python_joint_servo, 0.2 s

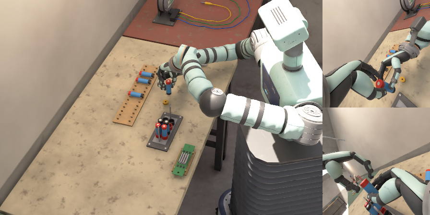R joints 0 46 3 115 129 -40 32, 442 -234 153, 8 100 -1, 100 -8 0, 15, tips 13 25 104, 18 53 105, 3 53 105. L joints 113 10 -82 78 94 -68 74, 442 -229 189, 0 0 -100, -72 70 0, 30, tips 12 -18 105, 18 -60 105, 3 -60 105. Torso joints 247. Base. Camera 625 1115 1422, -8 -70 -71, -99 15 -5
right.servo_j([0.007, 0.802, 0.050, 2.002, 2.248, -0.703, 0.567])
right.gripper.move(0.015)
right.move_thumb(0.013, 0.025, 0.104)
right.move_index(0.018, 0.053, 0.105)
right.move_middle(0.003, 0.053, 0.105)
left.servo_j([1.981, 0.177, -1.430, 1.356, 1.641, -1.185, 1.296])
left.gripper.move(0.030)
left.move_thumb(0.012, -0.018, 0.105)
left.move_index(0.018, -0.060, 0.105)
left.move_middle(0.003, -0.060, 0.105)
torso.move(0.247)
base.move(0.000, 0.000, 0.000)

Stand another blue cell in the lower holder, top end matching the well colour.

right.servo_j([0.007, 0.803, 0.051, 2.003, 2.248, -0.704, 0.566])
right.gripper.move(0.001)
right.move_thumb(0.015, 0.042, 0.098)
right.move_index(0.017, 0.041, 0.101)
right.move_middle(0.003, 0.047, 0.103)
left.servo_j([1.977, 0.175, -1.432, 1.357, 1.634, -1.181, 1.297])
left.move_thumb(0.013, -0.017, 0.104)
